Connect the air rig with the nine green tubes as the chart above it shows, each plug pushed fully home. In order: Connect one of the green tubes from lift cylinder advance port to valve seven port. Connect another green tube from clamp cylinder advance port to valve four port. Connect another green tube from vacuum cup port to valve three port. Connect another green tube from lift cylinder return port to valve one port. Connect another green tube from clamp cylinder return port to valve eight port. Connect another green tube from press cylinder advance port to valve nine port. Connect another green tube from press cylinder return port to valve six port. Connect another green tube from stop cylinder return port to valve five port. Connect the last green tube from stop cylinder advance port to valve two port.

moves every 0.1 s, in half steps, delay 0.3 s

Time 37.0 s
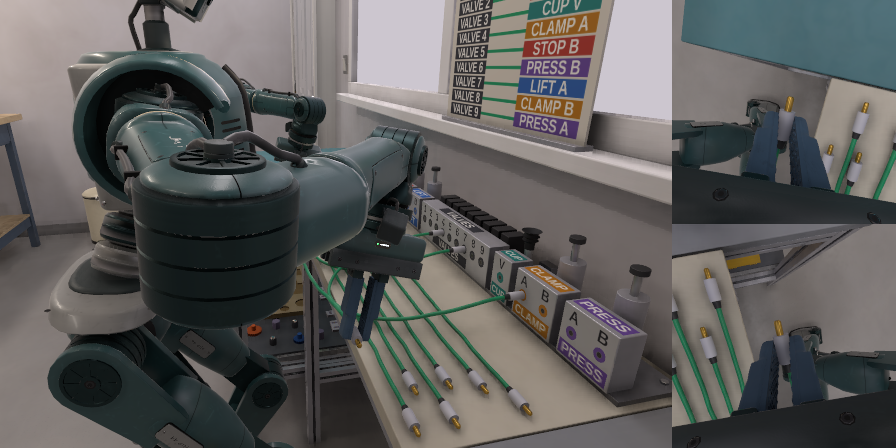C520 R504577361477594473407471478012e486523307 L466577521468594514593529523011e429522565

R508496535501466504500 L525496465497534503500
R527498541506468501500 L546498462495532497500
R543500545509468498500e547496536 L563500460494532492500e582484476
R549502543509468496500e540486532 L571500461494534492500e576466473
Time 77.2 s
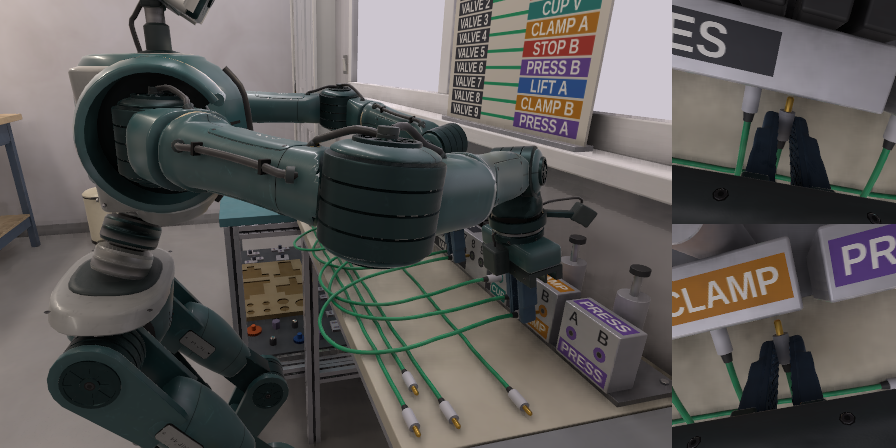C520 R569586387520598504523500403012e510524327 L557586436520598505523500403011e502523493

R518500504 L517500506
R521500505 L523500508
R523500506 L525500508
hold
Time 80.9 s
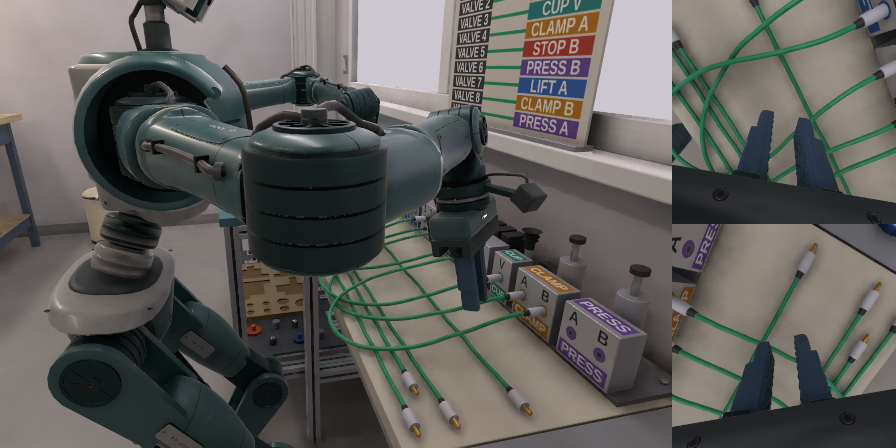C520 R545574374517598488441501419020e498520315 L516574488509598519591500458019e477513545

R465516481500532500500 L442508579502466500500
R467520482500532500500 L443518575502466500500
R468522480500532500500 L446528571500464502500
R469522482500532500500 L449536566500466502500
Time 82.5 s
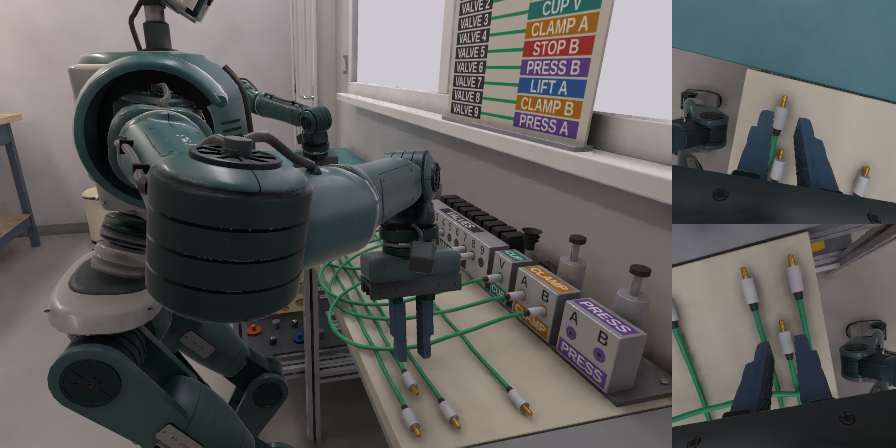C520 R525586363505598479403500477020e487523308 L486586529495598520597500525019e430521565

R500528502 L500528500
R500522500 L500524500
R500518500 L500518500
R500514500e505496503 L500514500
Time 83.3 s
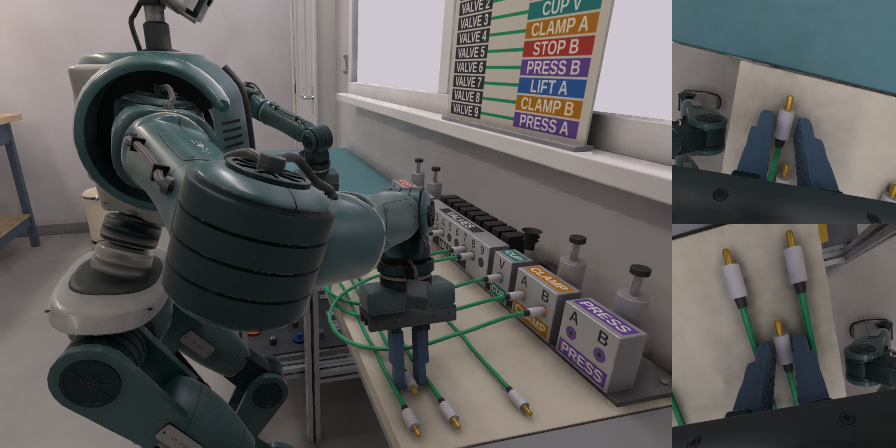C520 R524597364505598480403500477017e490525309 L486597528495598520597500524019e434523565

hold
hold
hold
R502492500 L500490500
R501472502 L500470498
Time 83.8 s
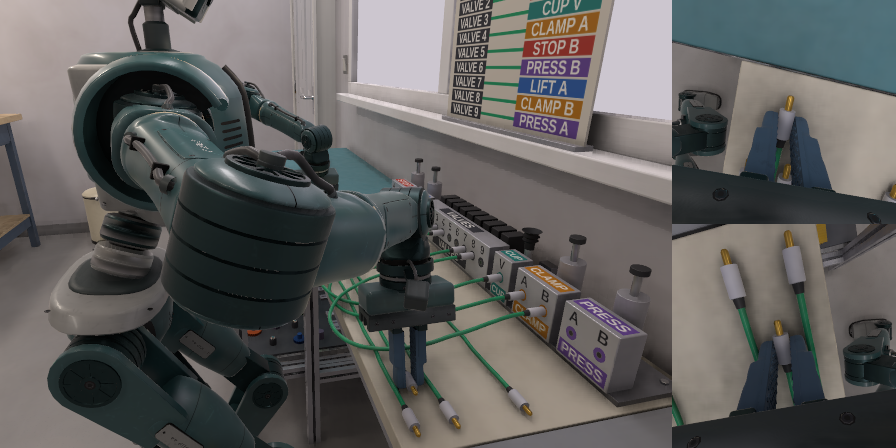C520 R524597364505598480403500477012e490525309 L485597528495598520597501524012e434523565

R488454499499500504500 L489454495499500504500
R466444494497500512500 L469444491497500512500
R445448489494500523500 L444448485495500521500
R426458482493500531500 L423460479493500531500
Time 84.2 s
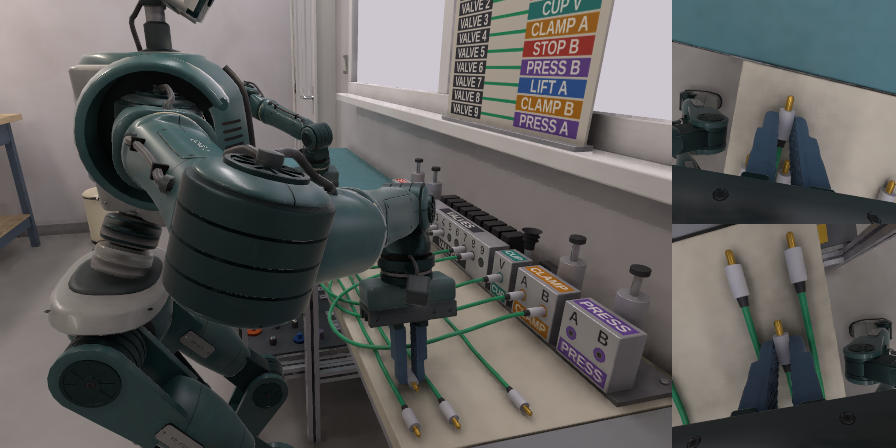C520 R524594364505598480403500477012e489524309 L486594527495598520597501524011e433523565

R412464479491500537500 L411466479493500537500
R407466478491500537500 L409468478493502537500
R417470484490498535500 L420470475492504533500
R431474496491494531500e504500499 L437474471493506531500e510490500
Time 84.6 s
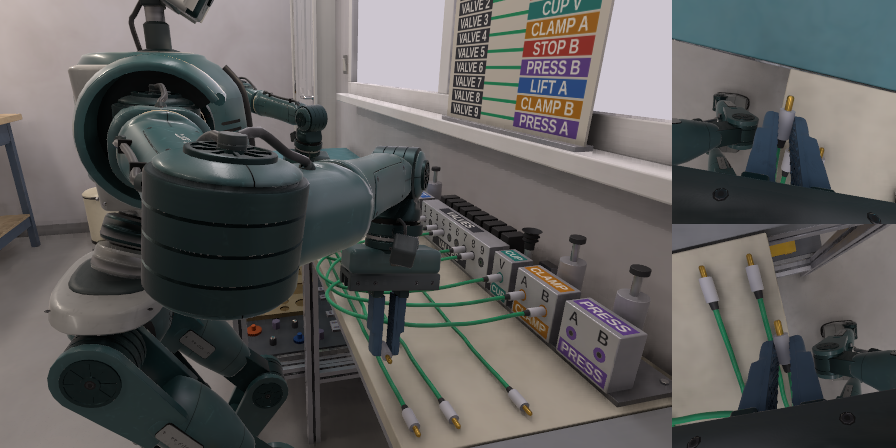C520 R513583362490597477404485477012e486522307 L474583524480597516596516523011e429520565

R452482511492486525500 L460480468496512526500
R473488520494474517500e549498526 L485486468498524518500
R490492524497470512500 L504492464497530512500
R507494524501472506500 L522494458497530505500
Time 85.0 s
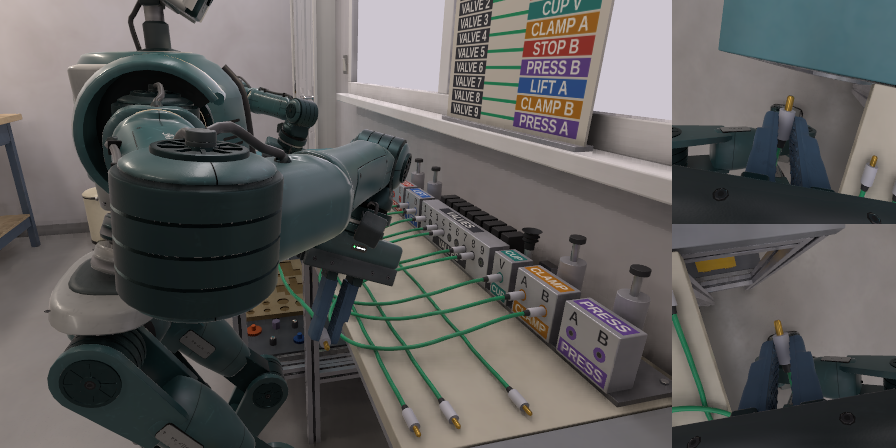C520 R495576359468590470411460477012e484522306 L457576519457590512590540519011e428519565

R524498518506472501500 L542496446494528499500e599478472
R545500511509472496500 L564500437492528492500e606468462
R558502506512470495500 L578502430492530490500e611476448
R567502506514466493500 L584504425490532489500e605486439
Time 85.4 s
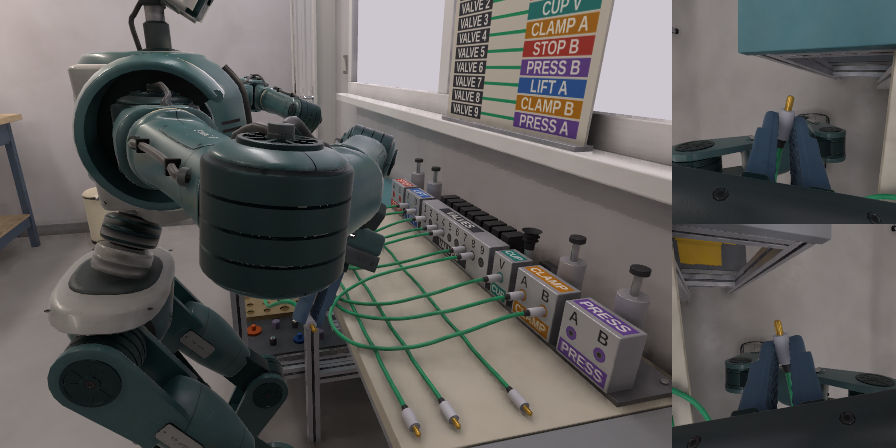C520 R492574364466586461422452461012e495522312 L457574510452585521587549500011e444519563

R569502504514466493500 L588504426491534487500e594496434
R567502504512466493500 L588502426491534487500e581498435
R565502503512466493500 L588502426489534487500e570498432
R567502506514466493500 L588502424489534487500e561498432
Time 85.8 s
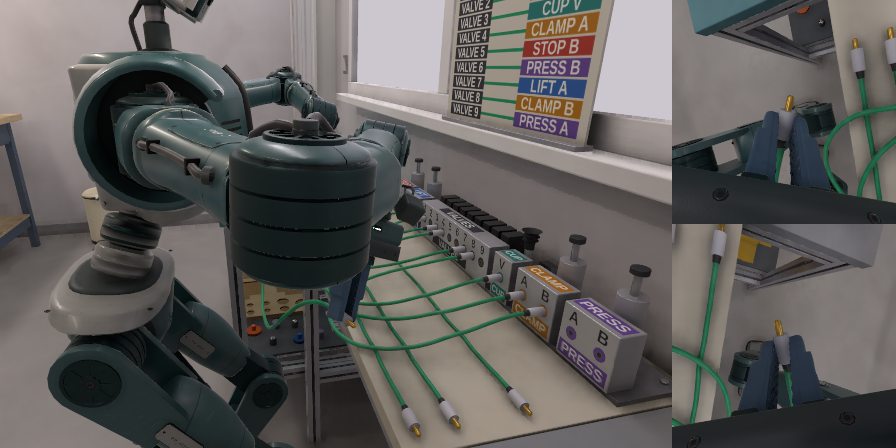C520 R502574366477589462431457442012e497521314 L471574497461589525588544480011e468513552

R567502506514466493500 L590502425491534486500
R567502504514464493500 L590502425491536486500
R567502504514464493500 L590502425489536487500
R567502506512466493500 L590502423489534487500
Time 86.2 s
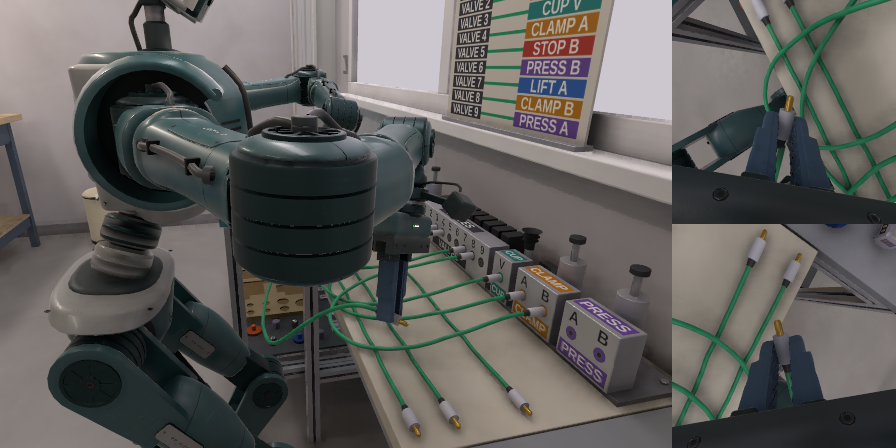C520 R519575367492594468449468420012e497521314 L492575479478594526581533452011e485513536

R566502508512466493500 L590502423491534487500
R566502508514464493500 L590502423491536486500
R565500505514466493500 L588502424489536485500e521498437
R565500505514466493500 L588502424489534487500
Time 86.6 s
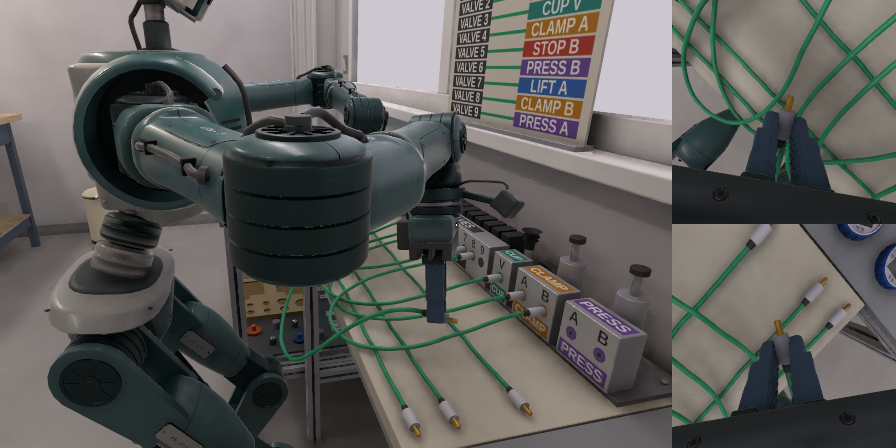C520 R534576368505597477471479407012e497521314 L511575461493597524568522430011e495513521

R564502507512464493500 L590500423491534487500
R562502509512466493500 L590500423491534486500
R560504508512468495500e512496509 L584504432491532486500
R558514508512472495500 L577514444492528490500
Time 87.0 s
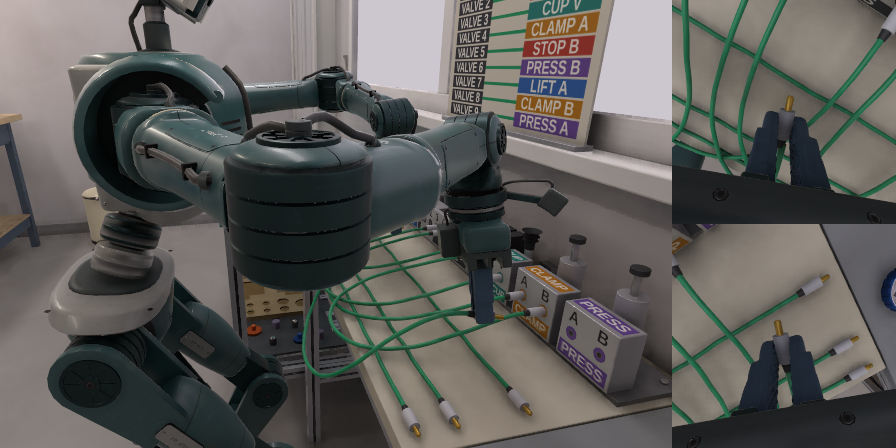C520 R549576369514599490496491401012e497521314 L530576444507598517548511413011e500514505

R553526509507482496500 L568528467494520492500
R541538508502492499500 L552540490
R529540507 L538540505
R519530505 L525530508
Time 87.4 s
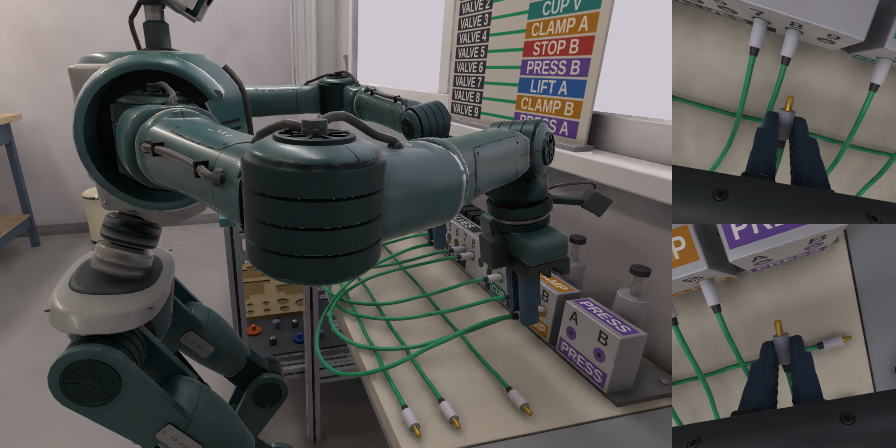C520 R563578371519598503520499402012e499522316 L548577428518598507527502404011e502517490

R511518505 L515518506
R506506501
hold
hold
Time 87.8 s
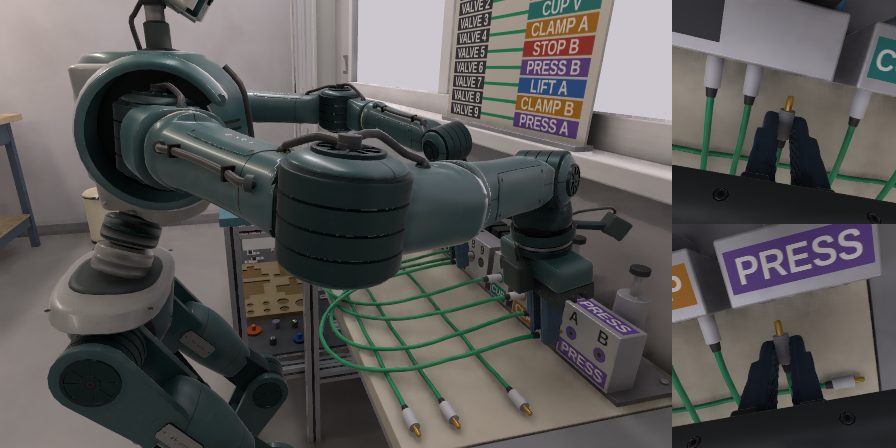C520 R570586373519598505524500403012e503524320 L556585427520598505523500403011e502523485

hold
hold
R504500501 L505500503
R507500504 L509502504
R511500505 L510502502
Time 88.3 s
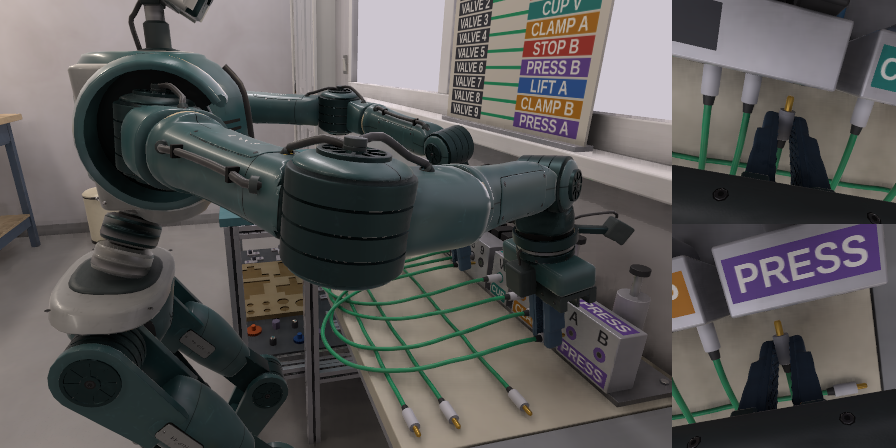C520 R570586373520598505524500403012e504525320 L557586427520598505523500403011e502523485

R512500503 L510500502
R510498502 L512500503
R512498503 L512500503
R514500503 L514500501
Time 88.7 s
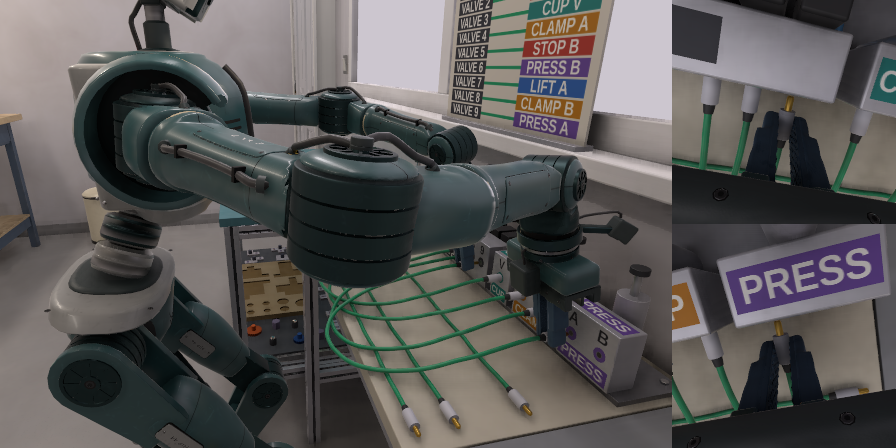C520 R572586373520598505524500403012e505525321 L559586428520598505523500403011e502524485

R518500504 L519500507
R521500505 L523500508
R523500506 L523500508
L523500508
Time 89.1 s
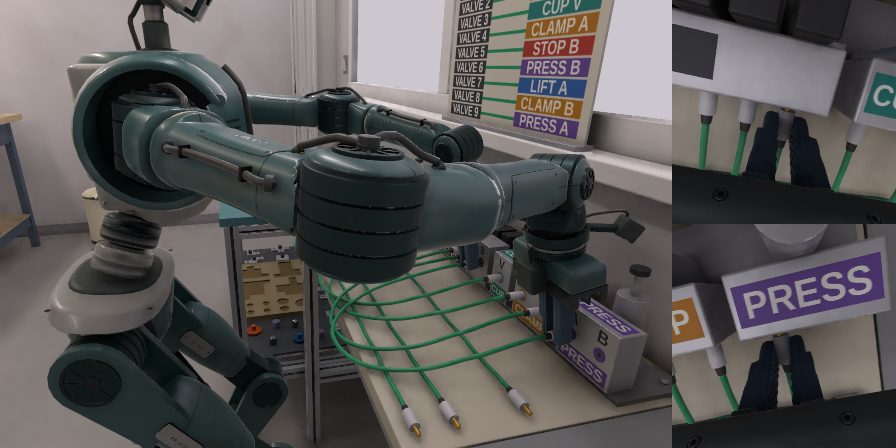C520 R574586374519598505524500403012e506525323 L561586428519598505523500403011e502524483

L519502507
R508500502 L508502502
R502500500 L504500501
R500500500 L500500502
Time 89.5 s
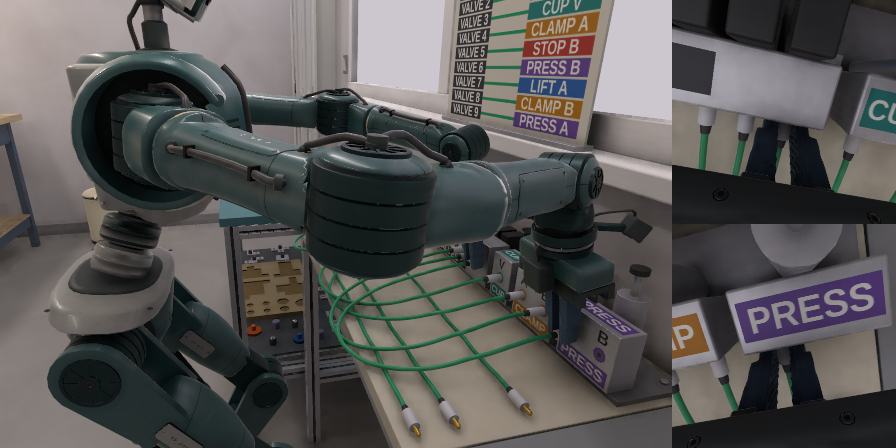C520 R576586374518598504524500403012e508525325 L563586429518598505523501403011e502525481

R498500500 L498500501
R498500500
hold
hold
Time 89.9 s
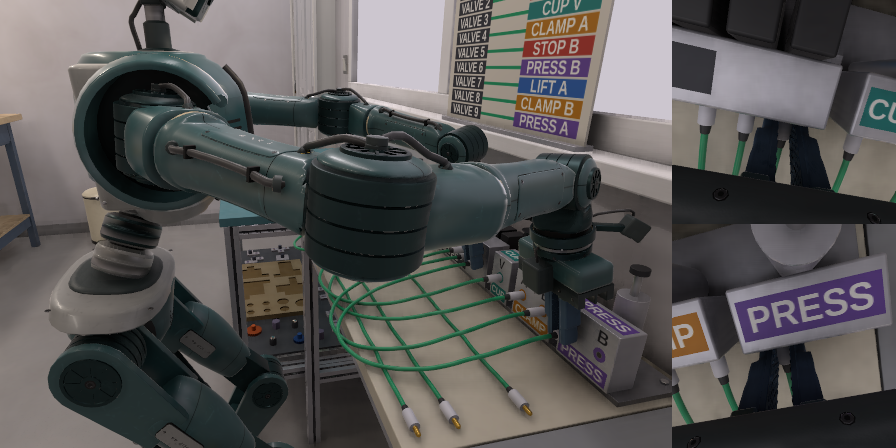C520 R576586374519598505524500403012e508525324 L563586429520598505523500403011e502524482

R498500500500500500510 L498500501500500500510
R498500500500500500508 L498500501500500500508
hold
hold
R496492499 L496490499
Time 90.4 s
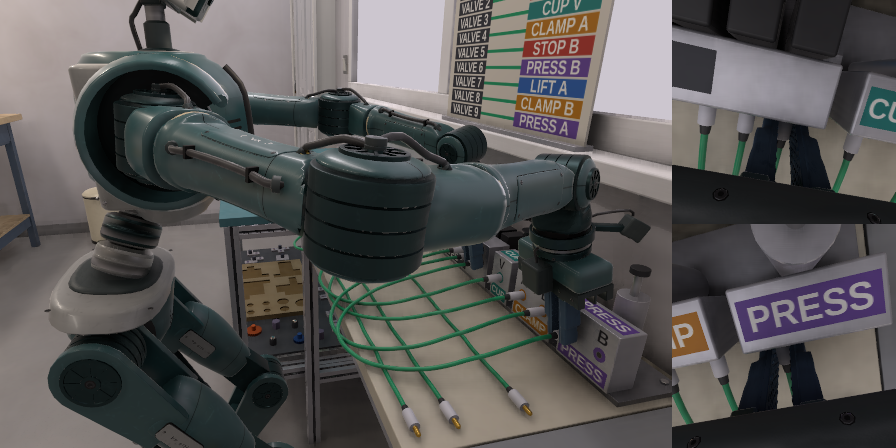C520 R576586374520598505524500403012e507525324 L563586429520598505523500403016e502524483

R490474498 L490472498
R488464497500506500500 L481456495500492500500
R487468495500518500500 L468450496500480500500
R485476494500528500500 L460456513500472500500
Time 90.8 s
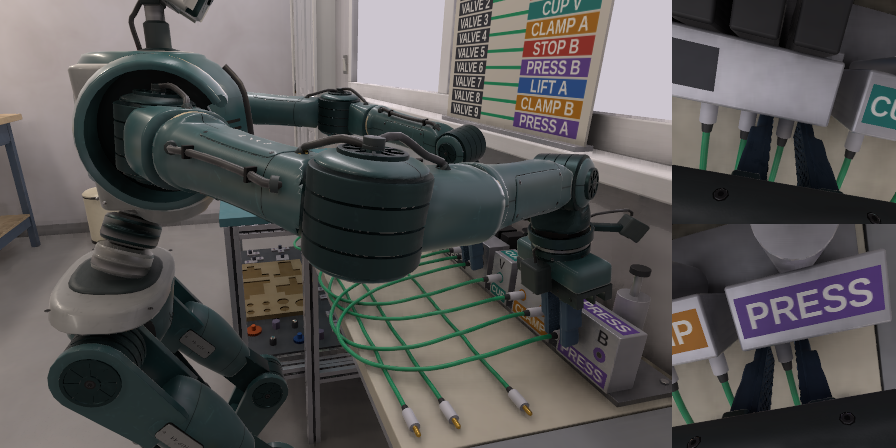C520 R575586374520598505524500403020e507525323 L562586429520598505523500403019e502524483

R487480495500534500500 L459472542500468500500e501474549
R487484495500536500500 L462486565500466500500
R487488493500536500500 L464496580500464502500
R487492493500536500500e499490498 L465500586500462502500
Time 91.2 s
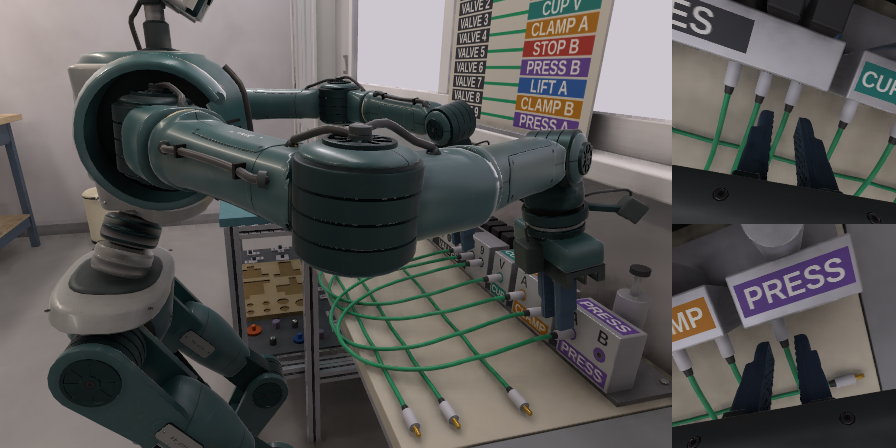C520 R572579373520598503511500401020e505523321 L556576429520598507535500406019e502519488

R486494490500536500500 L462502590500462502500
R484498488500536500500 L462502590500462502500
R485504484500536500500 L465502588500462502500e475498572
R486508482500534500500 L465502588502462500500e468494573
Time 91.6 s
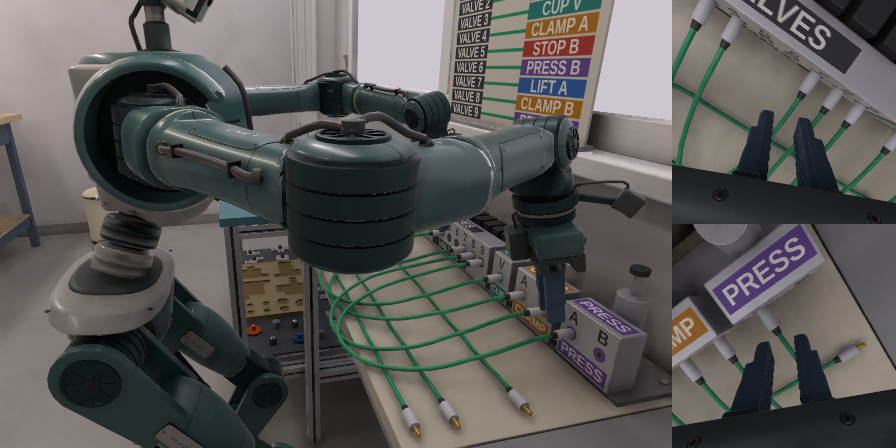C520 R570576372520598497483500401020e505521321 L548574446517598512559500420019e500516504

R484510482500534500500 L465500588502462500500e465494570
R484512480500536500500 L463500588500462502500
R486512480500536500500 L463500586500464502500
R486512480500536500500 L463502586500464500500
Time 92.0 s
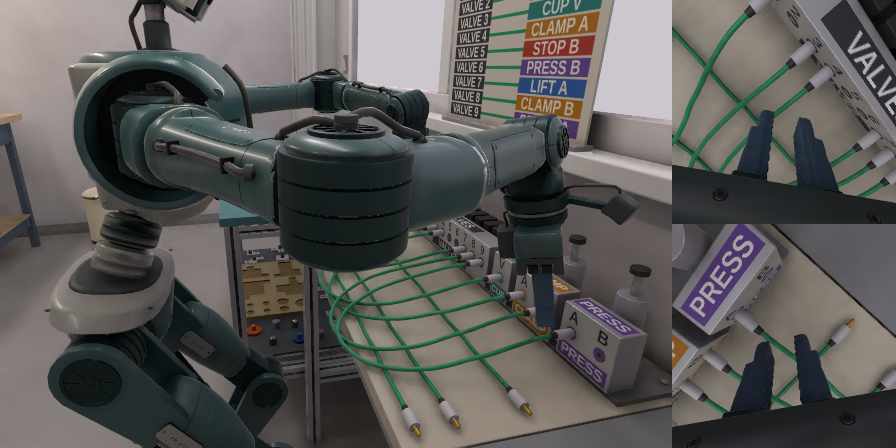C520 R566576368519598491457500410020e503521319 L540574465513598517580500440019e494515521

R486514480500536500500 L463500586500462500500
R486514480500536500500 L463502586500462502500e447500557
R486514482500536500500 L465508584500464502500e447496551
R486514482500536500500 L466516582502464500500
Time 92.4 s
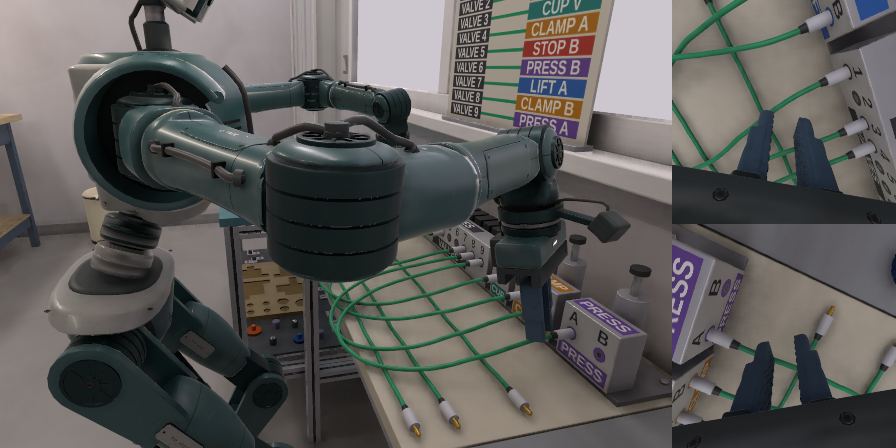C520 R563579364516598486434500425020e502522318 L532574485508598519594499465019e485516536

R486512482500534500500 L467526578502462500500
R486512482502534500500 L470534573500464500500
R486514482502536500500 L472540567500466502500
R488512483500532500500 L477536552500472500500
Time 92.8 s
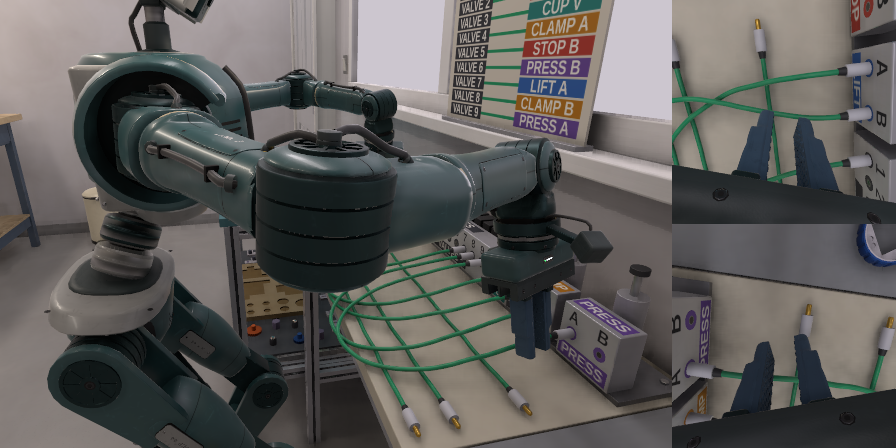C520 R560582360512598482416500446020e500523317 L524576504502598521600500493019e473516548

R489510487500526500500 L485528538500480500500
R492506492500518500500 L491516522500488500500
L496508509
hold
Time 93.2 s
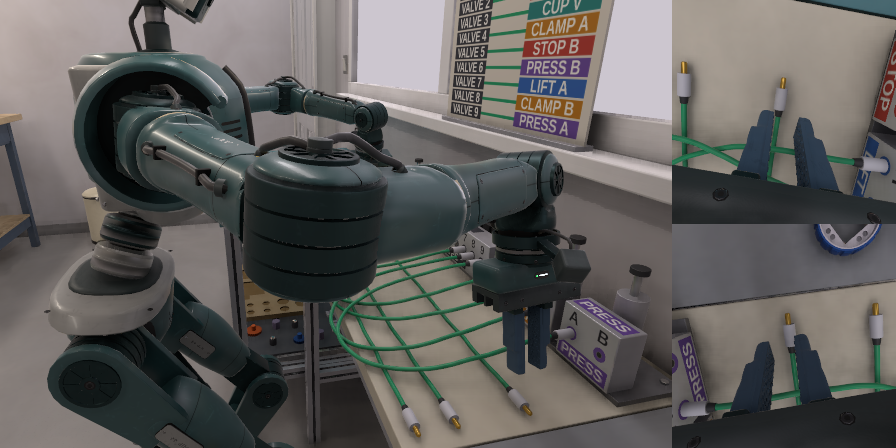C520 R557585356507598480405501470020e498524315 L518584518496598520598500519019e463520555

hold
hold
R501516504500500502500 L501514494
R502532509e510502509 L502528490
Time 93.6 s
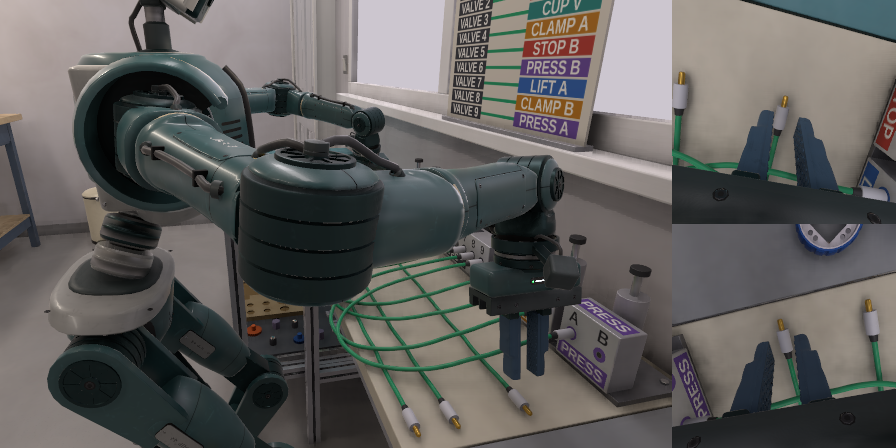C520 R556586355505598480403501478020e498524315 L517586521495598520597500524019e461521557

R502536507 L502534492
R501532502500498500500 L501532496
R500528500 L500528500
R500522500 L500524500
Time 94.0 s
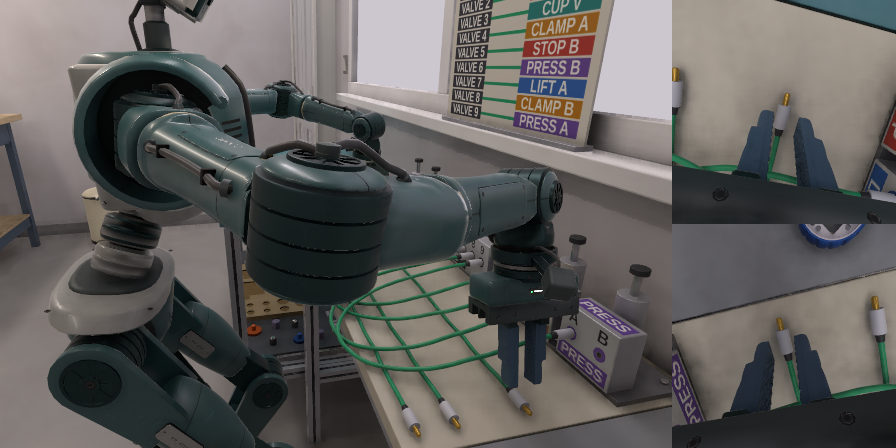C520 R556590356504598480403499478020e499525316 L517590520495598520597500524019e462522556

R500518500 L500518500
R500514500 L500514500
R500508500
hold
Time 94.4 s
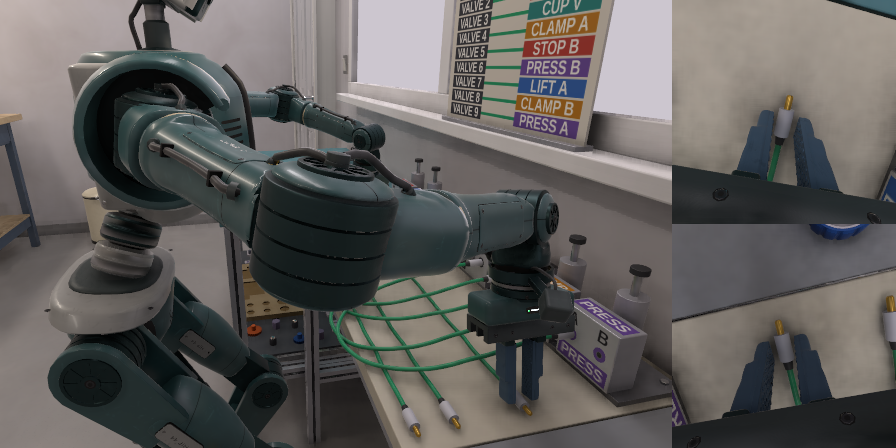C520 R556596356504598480403499477020e500526317 L517596520495598520597500524019e463525555

hold
R500502502500500500480 L500502500500500500480
hold
hold
hold
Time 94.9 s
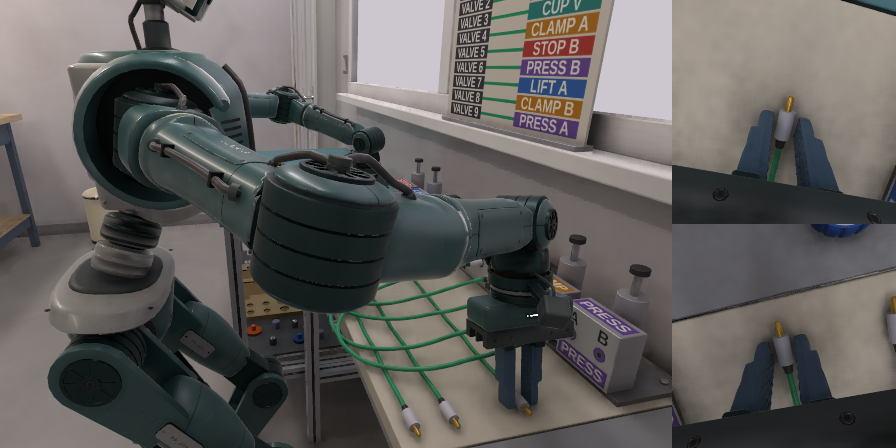C520 R556597356504598480403499477019e500527317 L517597520495598520597500524019e463526555

hold
hold
R502492500 L502490500
R500474502 L502472499
R488456499500500502500 L489456495500500502500
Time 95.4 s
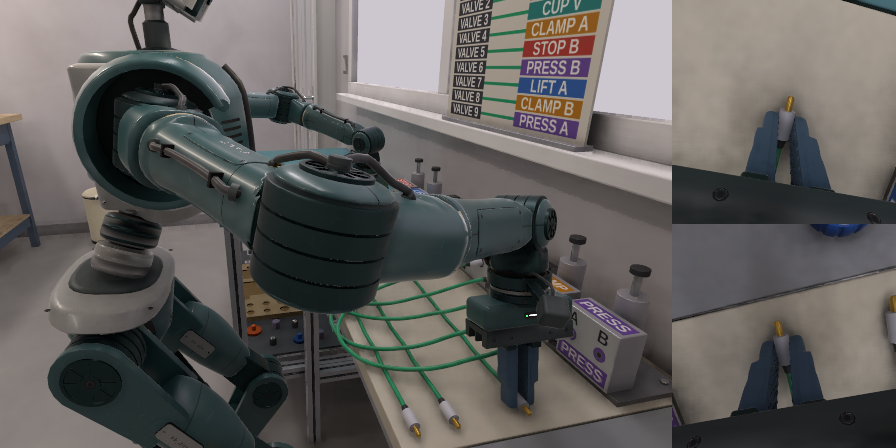C520 R556597356504598479403499477012e500527317 L517597520495598520597500524011e463526555

R468448495499500506500 L469450491498500508500e490472508
R446454487497500512500 L444454485497500514500
R416470480496500518500 L417468478496500518500
R399478476495500521500 L399478474495500521500
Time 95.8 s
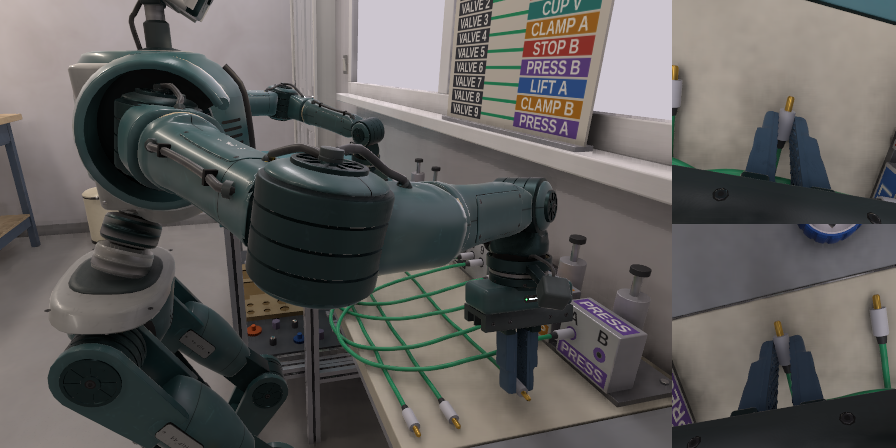C520 R554590356503598479403498477012e499526316 L515590519494598520597501524011e462524556

R391480474494500525500 L392482472494500525500
R390480472494500525500 L387482473494500525500
R388480471492500525500 L387480473496500526500
R390480472492500525500e472494487 L389480474496502526500e471494510
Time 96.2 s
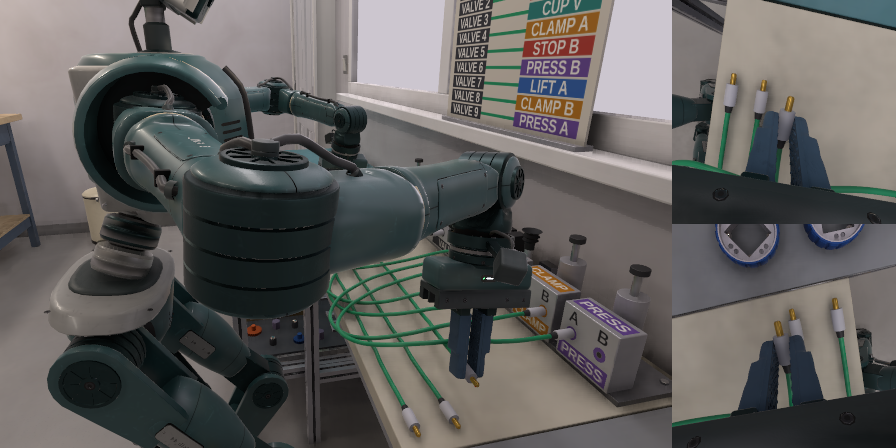C520 R535584352491597477404485477012e491524310 L497583514481597517596515523011e456521559

R393480472494500523500e445488479 L393480474494502523500e469492509
R404480479495500521500 L406480473495500521500
R422484492495498519500 L427484470495502519500
R447488506496490516500 L456488469496512518500
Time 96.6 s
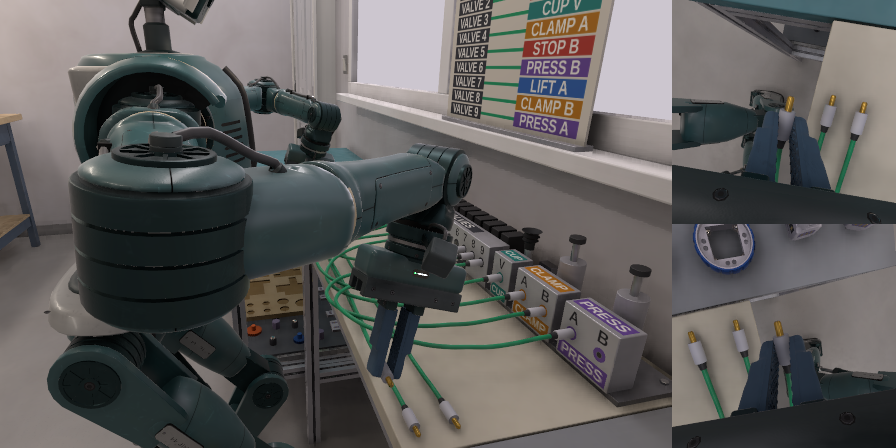C520 R511579347474592471408467478012e480522305 L472579508464592513592532521011e449520562

R469490517495478513500 L481490469496524516500
R490492524497470512500 L504492466498530510500e573484470
R509494525500468508500 L523494464497532505500e582472460
R528498521506468501500 L542496461494532499500e579460453
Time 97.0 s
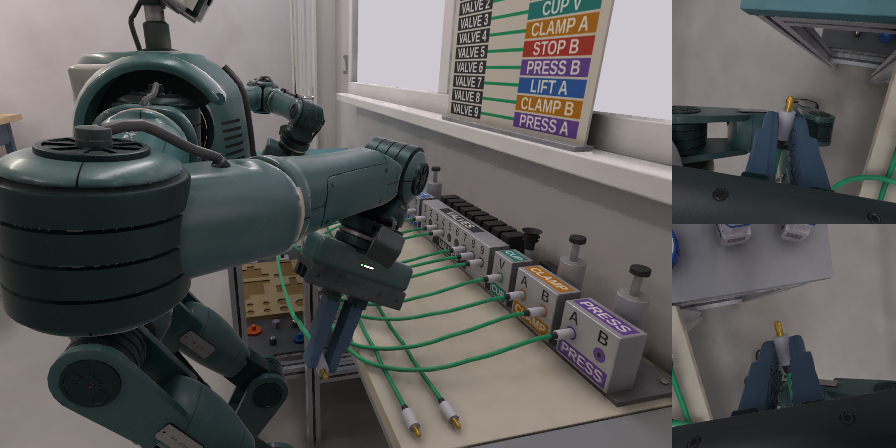C520 R496575346465587467415455474012e472521302 L459575502453587514588545515011e449520562

R548500516511468496500 L562500457491532494500e574450448
R561502511512468495500 L574502456492532490500e568460446
R566502508512468493500 L578502459491532487500
R566502508514466493500e513492505 L578502459491532487500
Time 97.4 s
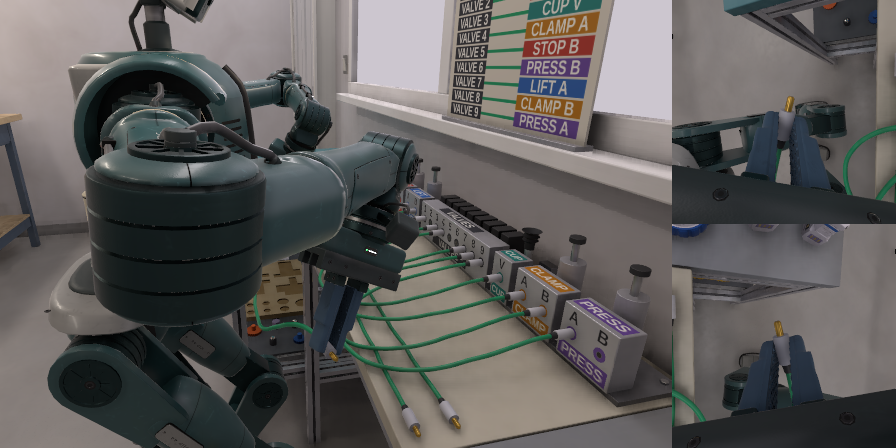C520 R499574351470587460426453453012e482521305 L465574493456587523588547491011e466515554

R566502508514466493500e512492503 L578504459491534487500
R567504506512466493500e509496504 L578504459491534487500
R564502507512466493500 L577502461491534487500
R564500509514466493500 L577502461491534487500
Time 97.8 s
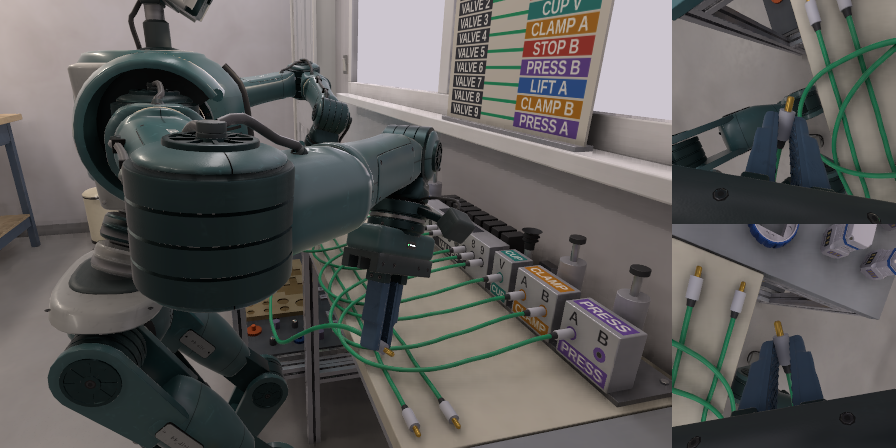C520 R514575353484592463439462431012e485521307 L482575484469591526586539466011e479509542

R564502507514466493500 L576502458491534487500
R566504508512466493500 L576502457491534487500
R564502509512466493500 L578502459491534487500
R564500509514466495500 L578502459491534487500
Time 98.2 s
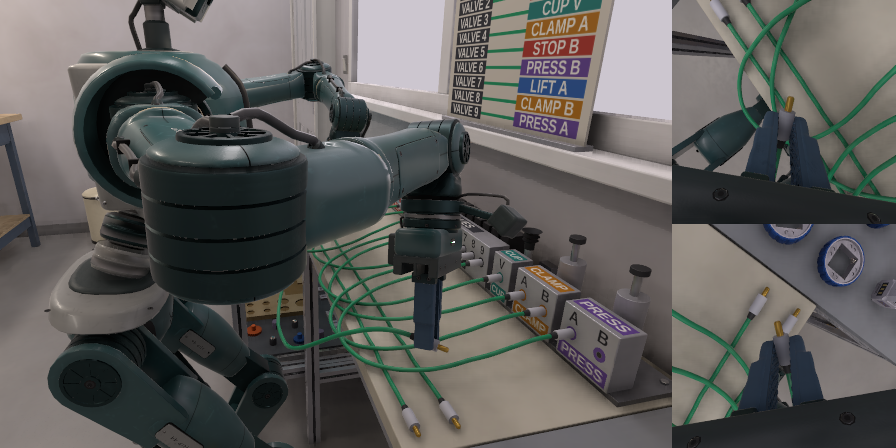C520 R528575354498596471457472414012e487520308 L499575475484595526577528442012e487509533

R564500509514466493500 L576500457491534487500
R564502509512466493500 L576500457491532487500
R564502509512466493500 L576502457491532487500
R564500509514466493500 L578502457491534487500
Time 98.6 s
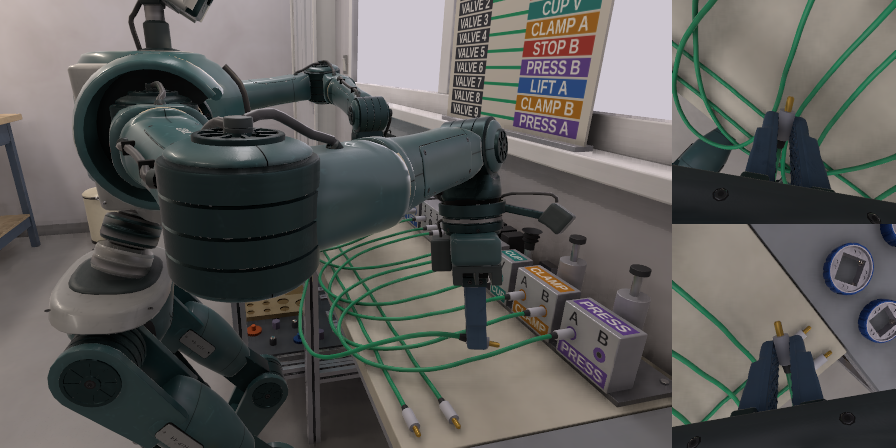C520 R543576356508598481480483403012e489520309 L517576465499598521561517422012e492510525

R563500511514466493500 L578500457491534487500
R561506511512468495500e520498511 L575506460491532487500
R559516510510472494500e523500516 L570516467493528488500
R553526511507480496500e523504516 L560528479496520493500
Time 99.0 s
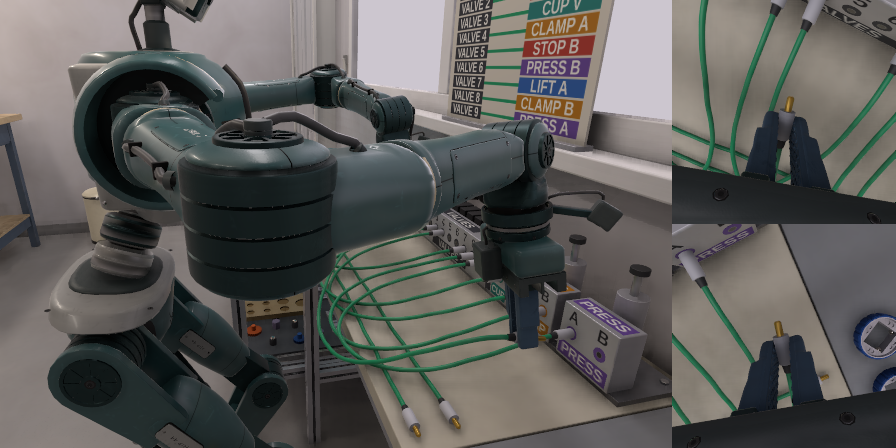C520 R557576358517598495505494400012e491521310 L534576455512598513540507409012e496512518

R541538508 L547538495
R531538507500498498500 L532538505499502498500
R519530505 L521530507
R512516503 L512518503
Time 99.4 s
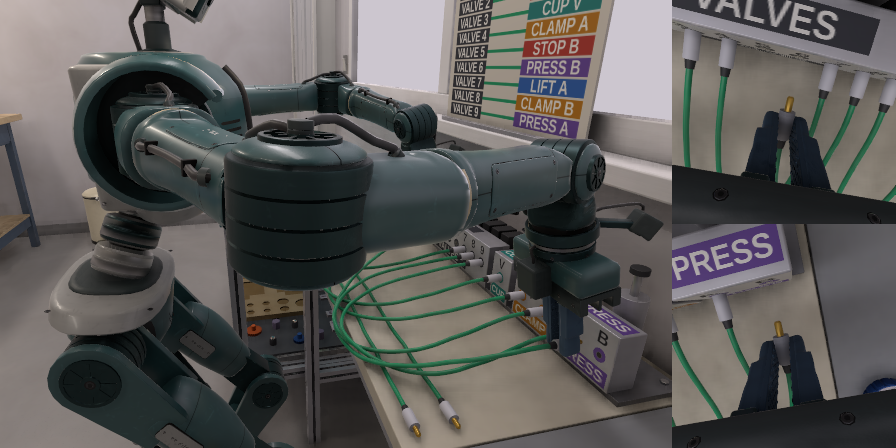C520 R570581360520598504523500403012e496521314 L548581449519598506523501403012e499516511

L504506501
hold
L500500502
R500500500
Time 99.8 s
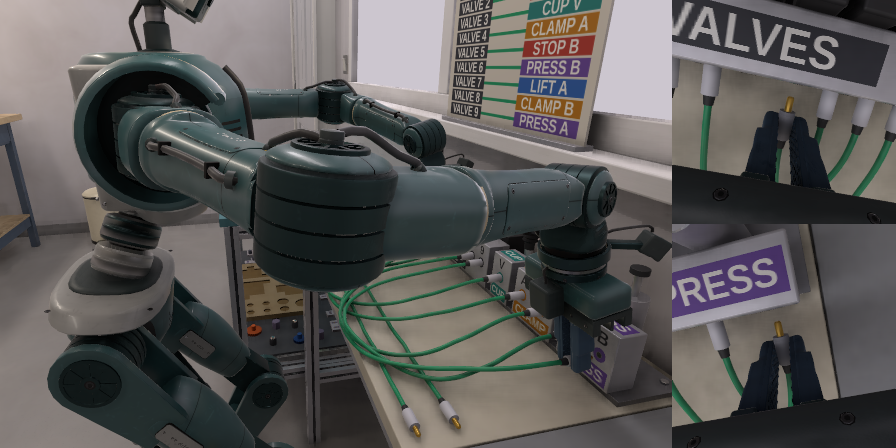C520 R573587361521598504523500403012e500523317 L552586450521598505523500403012e499521509

hold
L502500500
R503498503 L506500501
R509498504 L510502502
R511500505 L512502503
R512500503 L512500503
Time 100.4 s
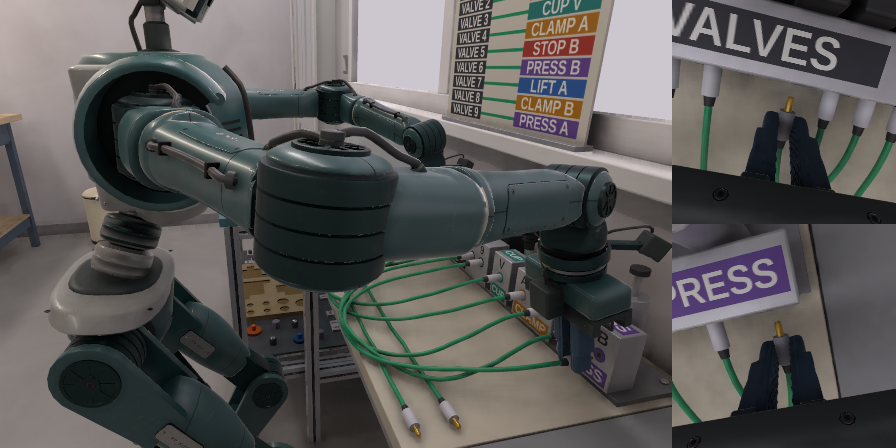C520 R573587361521598504523499403012e500523317 L552586450521598505523500403012e499521509

R512500503 L512498501
R512500503 L512500503
R514500503 L514500503
R518500504 L519500505
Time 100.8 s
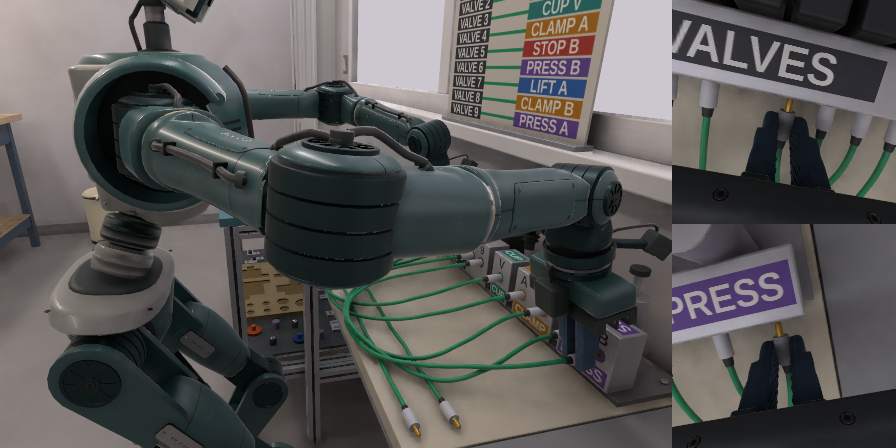C520 R576586362521598504523499403012e502523318 L554587451520598505523500403012e499521509

R521500505 L523500506
R523500506 L525500506
R523500506
R518502504
